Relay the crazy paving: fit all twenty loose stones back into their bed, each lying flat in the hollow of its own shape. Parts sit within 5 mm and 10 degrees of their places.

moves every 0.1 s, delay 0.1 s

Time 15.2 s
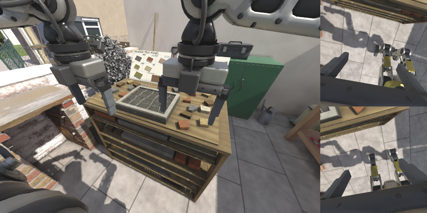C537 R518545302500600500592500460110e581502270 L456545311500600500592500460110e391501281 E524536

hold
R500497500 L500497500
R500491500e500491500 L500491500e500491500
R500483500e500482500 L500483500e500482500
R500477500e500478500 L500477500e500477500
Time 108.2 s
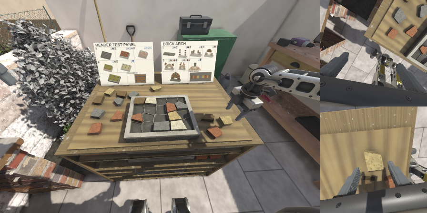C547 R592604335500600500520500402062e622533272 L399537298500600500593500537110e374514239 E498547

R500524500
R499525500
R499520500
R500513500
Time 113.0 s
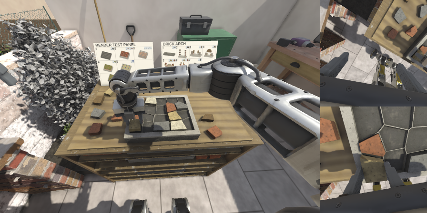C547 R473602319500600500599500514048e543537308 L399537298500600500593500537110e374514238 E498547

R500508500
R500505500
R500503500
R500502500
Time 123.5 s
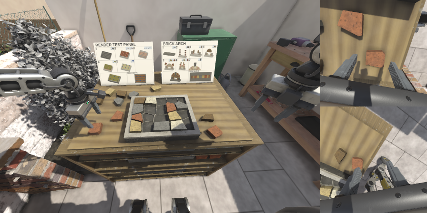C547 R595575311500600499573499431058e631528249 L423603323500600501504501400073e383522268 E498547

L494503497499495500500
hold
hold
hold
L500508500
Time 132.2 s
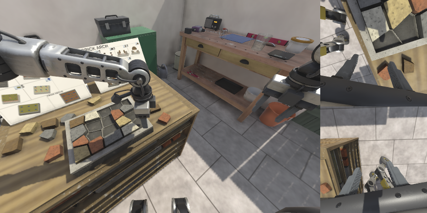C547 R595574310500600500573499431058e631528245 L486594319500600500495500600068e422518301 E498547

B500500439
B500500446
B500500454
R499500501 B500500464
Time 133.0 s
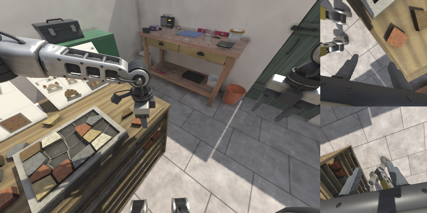C547 R595575310500600500573499431058e631528249 L486594319500600500495500600068e419518299 E498547

hold
hold
hold
E510500
E535500
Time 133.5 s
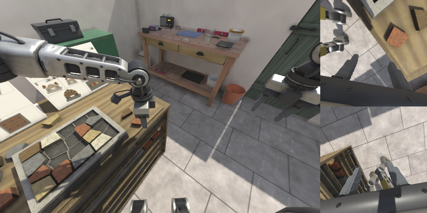C547 R594575311500600499573499431058e631528249 L486594319500600500495500600068e419518299 E498547

E568500
E597500
E613500
E610500
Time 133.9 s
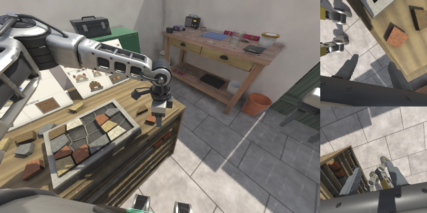C547 R614575279500600499549499413058e630528210 L513594320500600500525500597068e443518320 E515547

E589500
E555500
hold
hold
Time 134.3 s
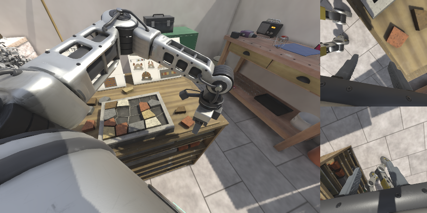C547 R624574236500600499515499401058e615528166 L544594310500600500558500582068e479518335 E536547

hold
hold
hold
hold
L499500508500496500484
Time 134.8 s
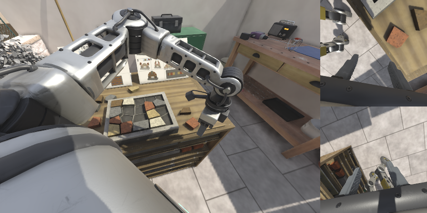C547 R624575234500600499513499401058e614528164 L545594309500600500559500581068e481518336 E537547

L497500519500491500500
L494500532500485500500
L493501543500480500500
L492506551500476500500
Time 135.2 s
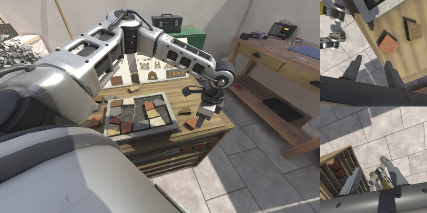C547 R624574234500600499513499401058e614528164 L543594322500600500540500591052e475519337 E537547

L491512554500474500500
L491517553500475500500
L493518548501477500500
L495516535501483500500
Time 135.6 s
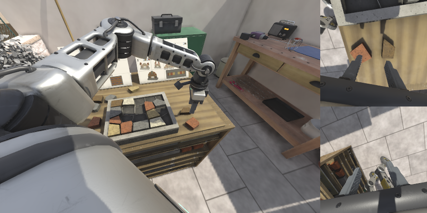C547 R624574234500600499513499401058e614528164 L539600343500600499508501600052e471523339 E537547

L497511523500489500500
L498505511
L500501502501499500500
hold
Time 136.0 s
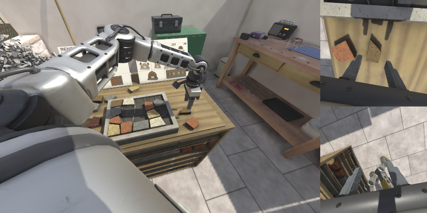C547 R624574234500600499513499401058e614528163 L538604352500600500493500600052e471526339 E537547

L500500500
L500502500
L501509501
L501518501
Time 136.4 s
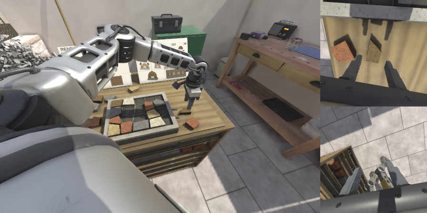C547 R624574234500600499513499401058e614528164 L538604351500600500493500600052e471526339 E537547

L501524501
L500525500
L500519500
L500513500
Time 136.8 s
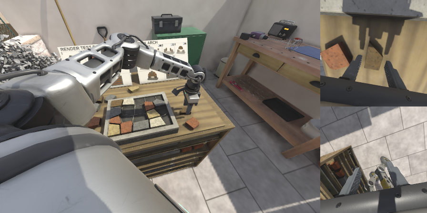C547 R624574234500600499513499401058e614528164 L538615352500600500493500600052e473533338 E537547

L501507500500500500500
L500502500500500500460
L500500500500500500460e503497500
L500500500500500500460
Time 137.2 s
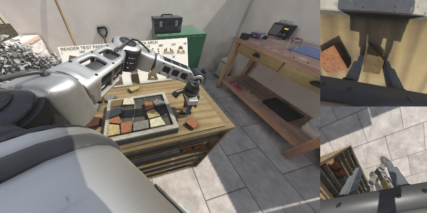C547 R624575234500600499513499401058e614528164 L538617352500600500493500600037e473534338 E537547

L500500500500500500490
L500499500500500500490
L499493500500499500490
L498485501500496500500
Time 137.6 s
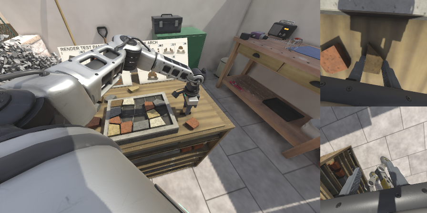C547 R624575234500600499513499401058e614528164 L538617352500600500493500600037e474533338 E537547

L492474504500488500500
L484465508500479500500
L477462511500471500500
L474464512500466500500
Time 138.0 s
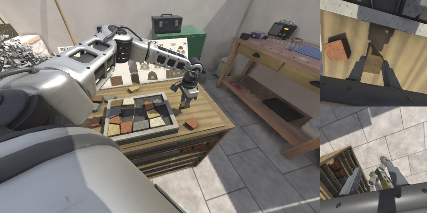C547 R624575234500600499513499401058e614528164 L533604354500600500470500595037e468527339 E537547

L472473513499463500500
L471484513499462501500
L471493513500463501500e476493498
L472499513500463500500e479495498
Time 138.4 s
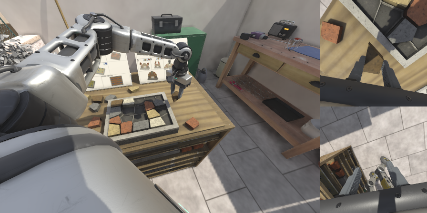C547 R624575234500600499513499401058e614528164 L519594361500600500419500558037e453520339 E537547

L472504513500462500500
L472506513500462501500
L473507513500464501500
L475508512501467500500
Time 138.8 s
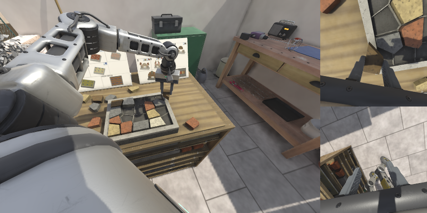C547 R624574234500600499513499401058e614528164 L508596365500600500401500512037e446520338 E537547

L481506509501475500500
L488504505500484500500
L494502503500492500500
hold
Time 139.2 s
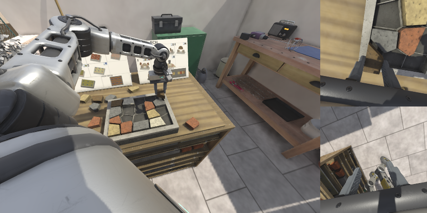C547 R624574234500600499513499401058e614528164 L501598369500600500403500477037e440522337 E537547

hold
hold
L499504500
L498508500
L498511500
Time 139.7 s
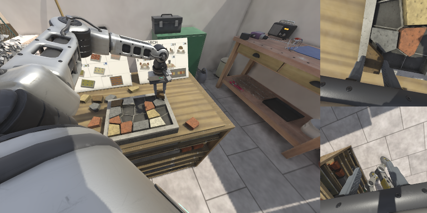C547 R624574234500600499513499401058e614528164 L500600369500600500403500478037e440522337 E537547

L500512499
L500511499
L500509500
L500507500
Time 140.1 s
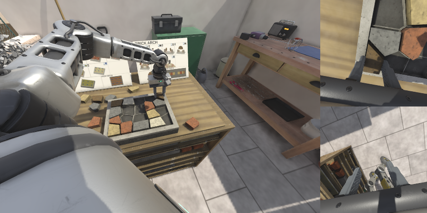C547 R624574234500600499513499401058e614528164 L500605369500600500403500477037e440524337 E537547

L500504500
hold
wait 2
L501500500500500500510
hold
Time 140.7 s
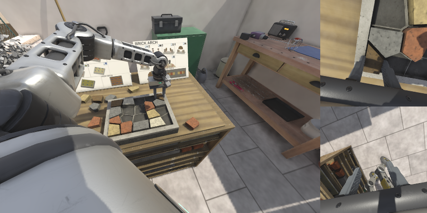C547 R624574234500600499513499401058e614528164 L500606369500600500403500478037e441525338 E537547

hold
hold
L499497500
L499491500
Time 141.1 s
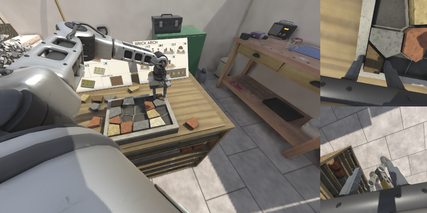C547 R624574234500600499513499401058e614528164 L500606369500600500403500478047e440525337 E537547

L503484497500502500500
L510479492500506500500e501488499
L519481483500514500518
L530488473500523500500
